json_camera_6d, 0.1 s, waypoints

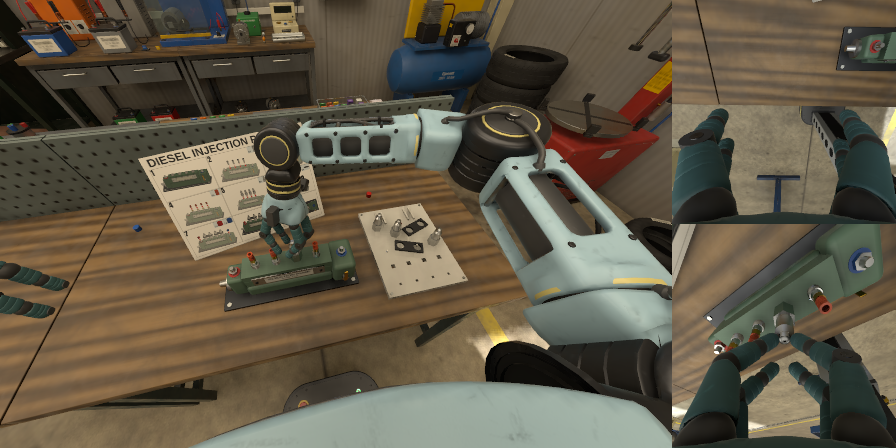R -105 47 489, -8 79 61, 94 26 -21, 11, tips 19 -12 131, 19 15 131, -19 13 131, -19 -13 131. L -445 107 285, 0 62 78, 98 -17 14, 112, tips 19 66 131, 19 -66 131, -19 -66 131, -19 66 131. Base. Head -13 52. Camera 596, 0 -62 -78
{"right": {"position": [-0.105, 0.047, 0.489], "rotation": [0.324, -0.560, 0.762, 0.942, 0.263, -0.208], "gripper": 0.011, "thumb": [0.019, -0.012, 0.131], "index": [0.019, 0.015, 0.131], "middle": [-0.019, 0.013, 0.131], "ring": [-0.019, -0.013, 0.131]}, "left": {"position": [-0.445, 0.107, 0.285], "rotation": [-0.220, -0.764, 0.606, 0.976, -0.171, 0.138], "gripper": 0.112, "thumb": [0.019, 0.066, 0.131], "index": [0.019, -0.066, 0.131], "middle": [-0.019, -0.066, 0.131], "ring": [-0.019, 0.066, 0.131]}, "base": [0.000, 0.000, 0.000], "head": [-0.221, 0.900]}

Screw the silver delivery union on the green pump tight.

{"right": {"position": [-0.105, 0.047, 0.490], "rotation": [0.272, -0.574, 0.772, 0.959, 0.224, -0.172], "gripper": 0.000, "thumb": [0.019, 0.004, 0.124], "index": [0.019, -0.007, 0.120], "middle": [-0.019, -0.010, 0.119], "ring": [-0.019, 0.010, 0.120]}, "left": {"position": [-0.444, 0.106, 0.285], "rotation": [-0.220, -0.765, 0.606, 0.976, -0.170, 0.139], "gripper": 0.112, "thumb": [0.019, 0.066, 0.131], "index": [0.019, -0.066, 0.131], "middle": [-0.019, -0.066, 0.131], "ring": [-0.019, 0.066, 0.131]}, "base": [0.000, 0.000, 0.000], "head": [-0.225, 0.899]}
